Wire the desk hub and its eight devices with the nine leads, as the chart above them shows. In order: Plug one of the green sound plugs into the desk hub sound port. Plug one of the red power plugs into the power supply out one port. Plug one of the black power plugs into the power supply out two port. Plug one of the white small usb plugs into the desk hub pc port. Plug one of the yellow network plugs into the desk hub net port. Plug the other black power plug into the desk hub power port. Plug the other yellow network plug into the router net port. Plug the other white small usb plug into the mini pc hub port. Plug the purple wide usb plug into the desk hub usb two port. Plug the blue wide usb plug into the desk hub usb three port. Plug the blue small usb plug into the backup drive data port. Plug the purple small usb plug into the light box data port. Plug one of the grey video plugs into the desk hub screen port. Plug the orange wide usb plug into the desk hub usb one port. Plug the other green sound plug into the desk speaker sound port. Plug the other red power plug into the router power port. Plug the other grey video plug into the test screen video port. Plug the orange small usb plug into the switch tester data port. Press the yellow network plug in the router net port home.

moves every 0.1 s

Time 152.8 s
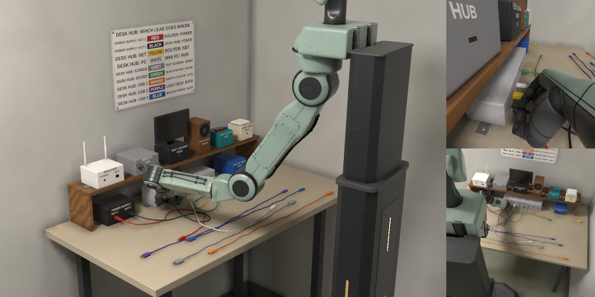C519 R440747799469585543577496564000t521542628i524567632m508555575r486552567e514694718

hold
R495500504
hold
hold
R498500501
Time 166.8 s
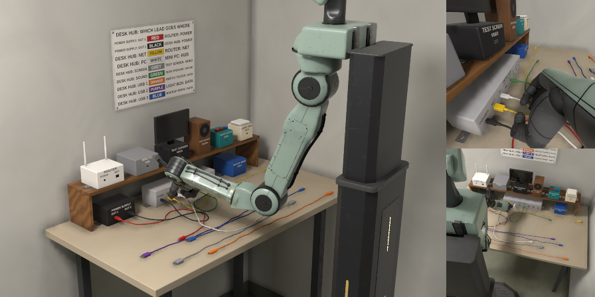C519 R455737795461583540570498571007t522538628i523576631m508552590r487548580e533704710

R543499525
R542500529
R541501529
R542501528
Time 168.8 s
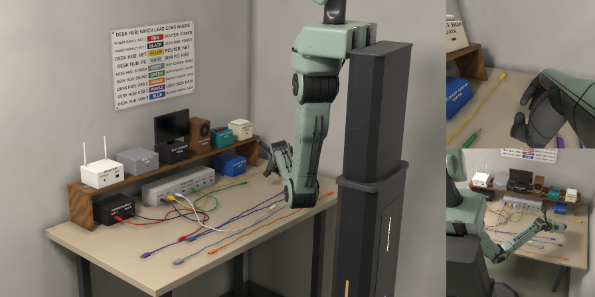C519 R547740860461581543568495573007t522538628i523576631m508552590r487548580e560706724

R541502529501501500500
R541502529501501500500
R542502529501500499500
R542502529501500499500
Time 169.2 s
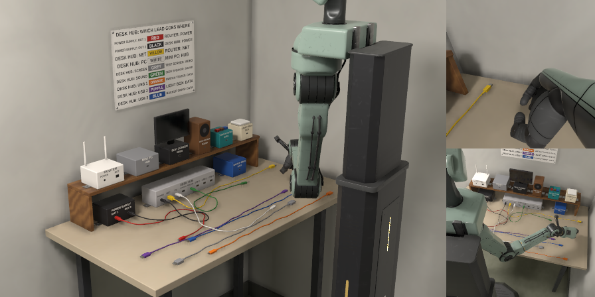C519 R566741872461581543568494573007t522538628i523576631m508552590r487548580e565702736

R541502529
R540502528
R534501524501500500500
R525501518
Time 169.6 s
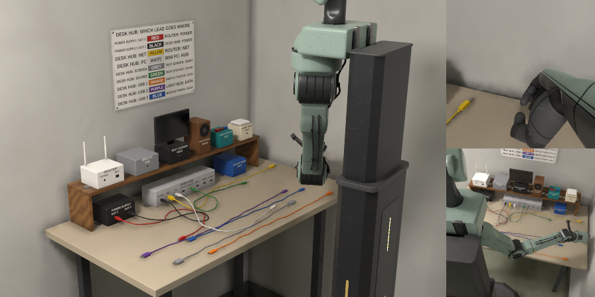C519 R581742883460581544568494573007t522538628i523576631m508552590r487548580e572695748

R513501510
R503500503
hold
hold
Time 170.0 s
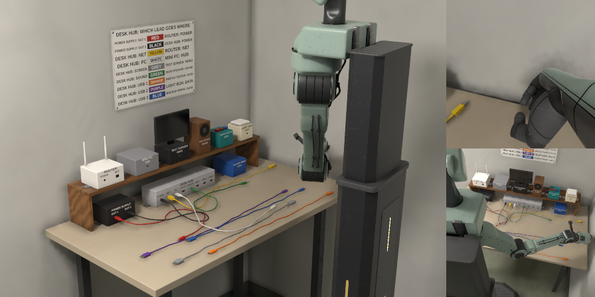C519 R584742885460581544568493573007t522538628i523576631m508552590r487548580e574693751

hold
hold
B504500500
B514500500
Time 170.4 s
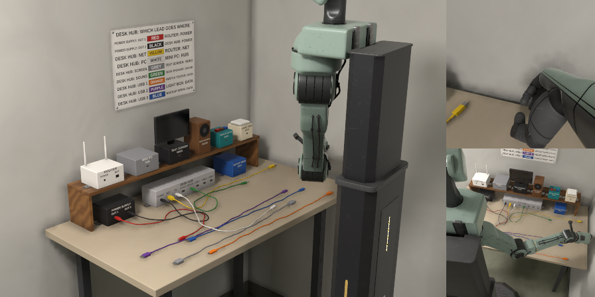C519 R583742886460580544568493573007t522538628i523576631m508552590r487548580e573693752

B528500500
R498501502 B539500500
B546500500
B547500500
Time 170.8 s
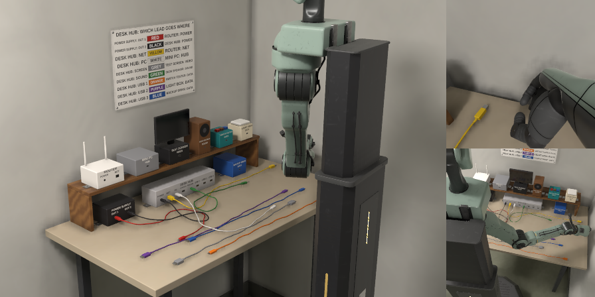C519 R569742897461581544568493573007t522538628i523576631m508552590r487548580e560693761

B542500500
B532500500
B519500500
hold
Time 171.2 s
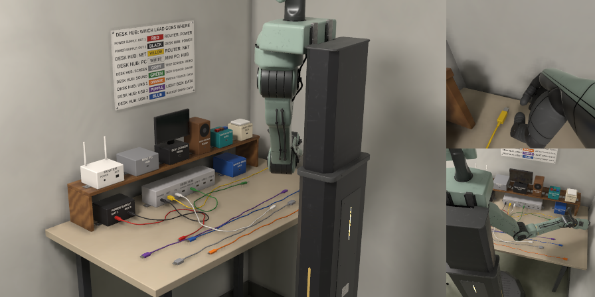C519 R559742904461581544568493573007t522538628i523576631m508552590r487548580e549693769

hold
hold
hold
hold
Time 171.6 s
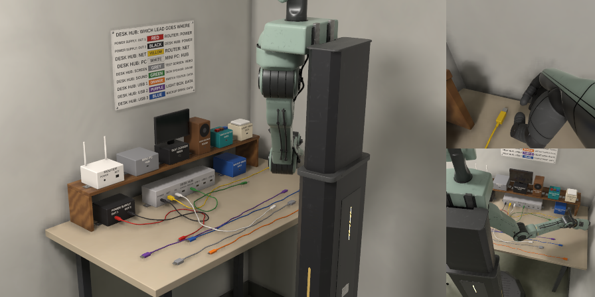C519 R559742904461581544568493573007t522538628i523576631m508552590r487548580e549693769

hold
hold
hold
hold
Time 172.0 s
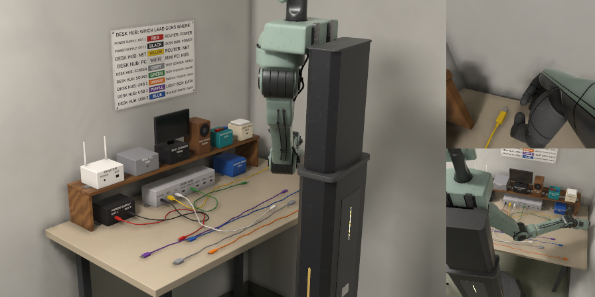C519 R560742903461581544568493573007t522538628i523576631m508552590r487548580e549693769

hold
R499504501
R499507501
R499506500
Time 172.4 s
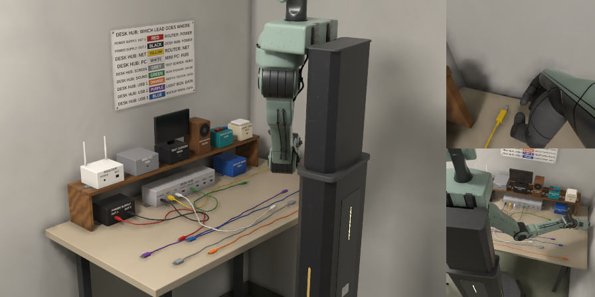C519 R559744904461581544568493573007t522538628i523576631m508552590r487548580e549693770

hold
hold
hold
R491503508
R481506517500501499500
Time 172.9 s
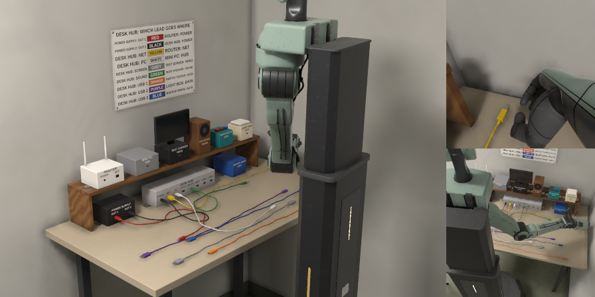C519 R558745905461581544568493573007t522538628i523576631m508552590r487548580e548692771

R476508521
R477510521
R483511515500501500500
R490512508
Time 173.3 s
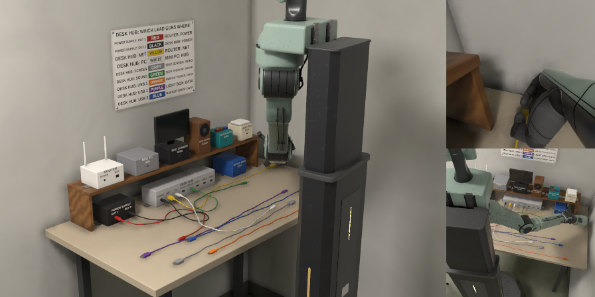C519 R548749914462581545569493572007t522538628i523576631m508552590r487548580e545684781

R495513504
R499511501
R506507494
R512505488
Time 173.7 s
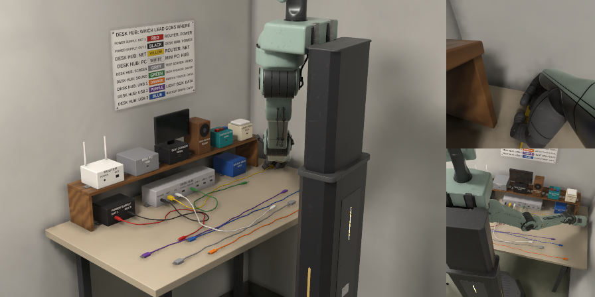C519 R548753914462581545569492572008t523537628i523576631m508552589r487548580e545682784

R512498488
R509490491m500500501
R503483496t499500501
R498479501
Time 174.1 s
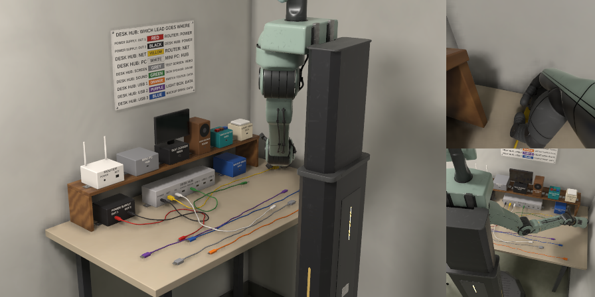C519 R552749911462581545569493572008t522537629i523576631m508552590r487548580e546687777

R497486502
hold
hold
R501499500498496498500t500498500i500501500
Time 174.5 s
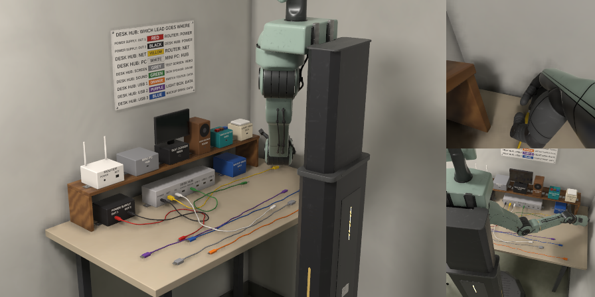C519 R551745911462581545569493572008t522537629i523576631m508552590r487548580e545688777

R501498500496492495500
R501498501494490493500
R502499501493488492500
R503499501494487491500
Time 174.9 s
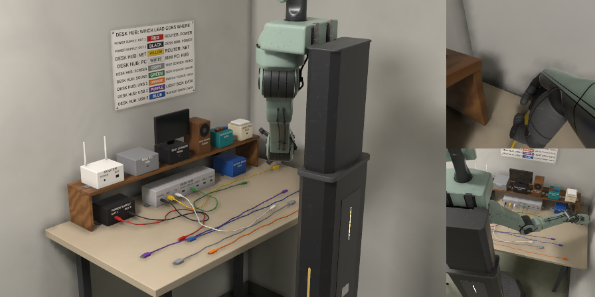C519 R551745911465588532557493582010t522535629i523577631m508552590r487548580e547684781

R502498500494487490500
R501498500494487490500
R501498501495487490500
R502499501496487490500
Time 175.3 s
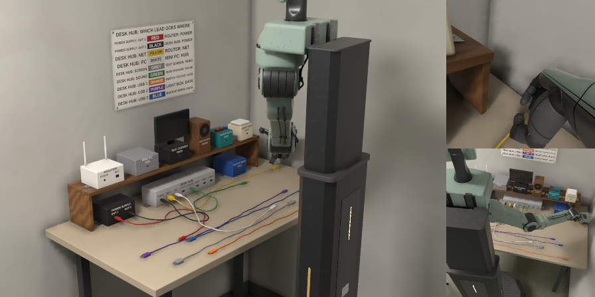C519 R553745911474595518538493592010t522535629i523577631m508552590r487548580e549679787

R502499501496487490500
R501498501497487489500
R501498501498487489500
R501499500498487489500
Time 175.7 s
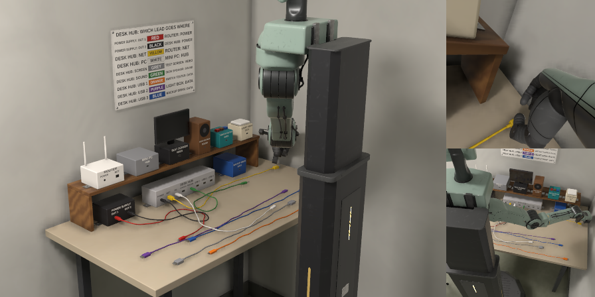C519 R554745911485598511520492598010t522535629i523577631m508552590r487548580e549674791

R501498501498487489500
R501499500499487489500
R501500500500487489500
R501500500500487489500
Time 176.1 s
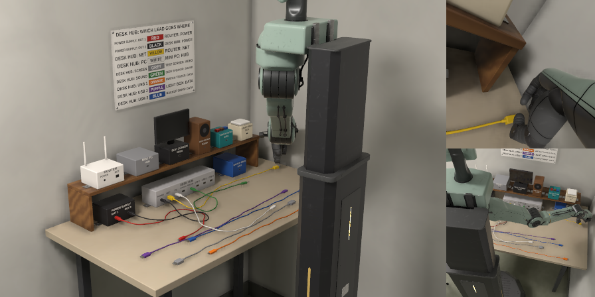C519 R555745911503600507496493600010t522535629i523577631m508552590r487548580e549672793

R501498501501487489500
R501499500502487489500
R501500500502487489500
R501500500503487490500
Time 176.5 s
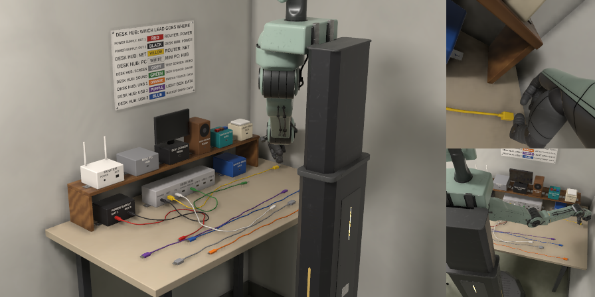C519 R556744911518598512474493596010t522535629i523577631m508552590r487548580e548672793

R501499500504487490500
R501500499504487490500
R501500500504487490500
R501500500505487490500
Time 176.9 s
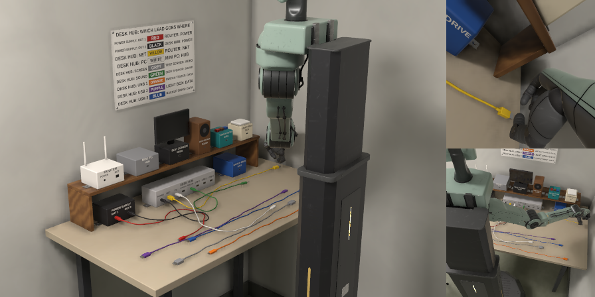C519 R557744912530593523454493589010t522535629i523577631m508552590r487548580e548676790

R501500500506487490500
R502500500506487491500
R502500499506488492500
R501500499506489493500
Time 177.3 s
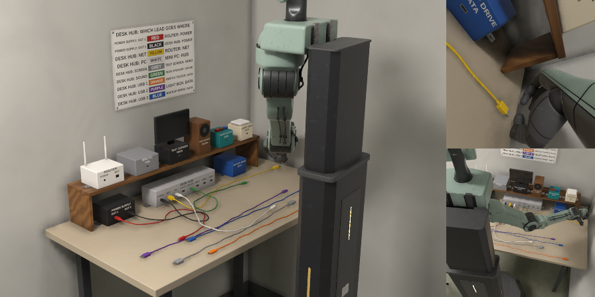C519 R558743912536586536439493579010t522535629i523577631m508552590r487548580e549680786

R500500500505492495500
R500500500503496497500
hold
hold
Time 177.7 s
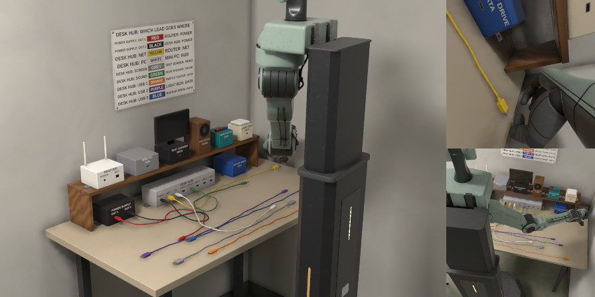C519 R558743912538581545431493572010t522535629i523577631m508552590r487548580e549681784

R495507495500502501500
R491515490499505501500
R491518491499505500500
R494516495500503500500
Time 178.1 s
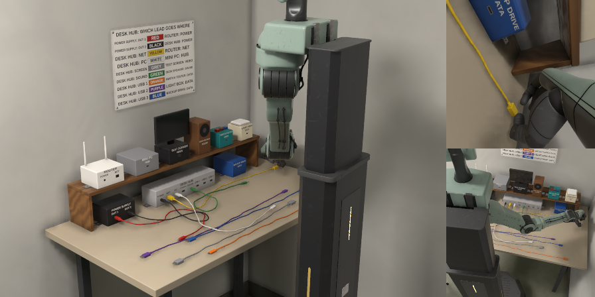C519 R556748909539582542434493575010t522535629i523577631m508552590r487548580e547684782

R497515497
R499512498
R500506499
R500505499500500500500
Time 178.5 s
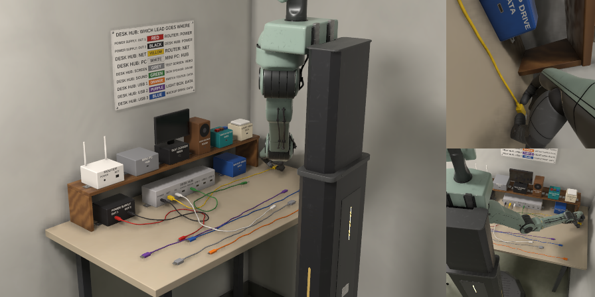C519 R555752909540582542435493576009t521536628i523577631m508552590r487548580e546684782

Rt502499501
hold
Rt502501501i500498500
Rt501504501i500495500
hold
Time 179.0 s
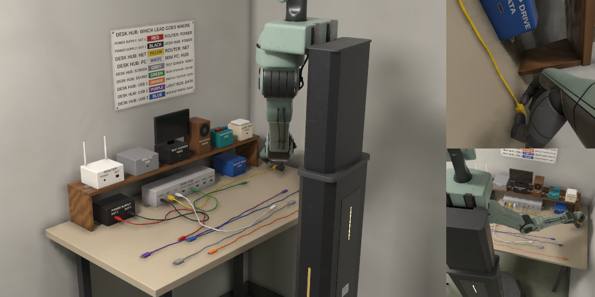C519 R555752909540582542435492576006t521538628i524575631m508552590r487548580e546684782

Ri501495500
Ri501495500
Rt501501500i501495500
Rt501502500i501495500
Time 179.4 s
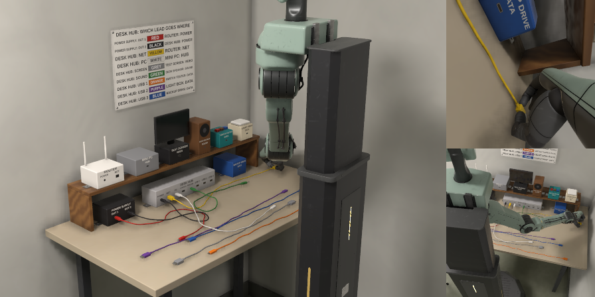C519 R555752909540582542435492576003t521540629i524572631m508552590r487548580e546684782

Rt501506497i501492496m500500498r500501498
Rt503515492i503485491m500499496r500500496
Rt503521487i504479486
R500504498t503520488i504480487m500500496r500500496
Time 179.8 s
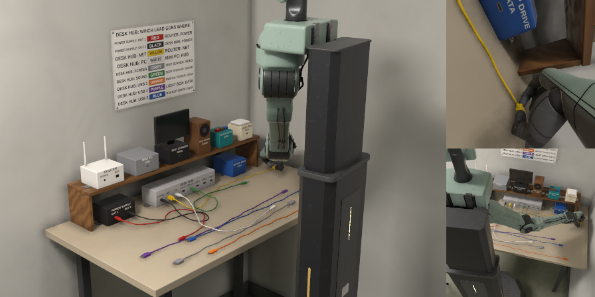C519 R555752909540582542435492576000t522542628i525570630m508552586r487548576e546684782

R500498498t503522488i503478487m500500496r500500497
R499491498m500500496r500500497
R500485500t503520489i503480488m500500496r500501497
R500485500t503516491i502483490m500500496r500501497
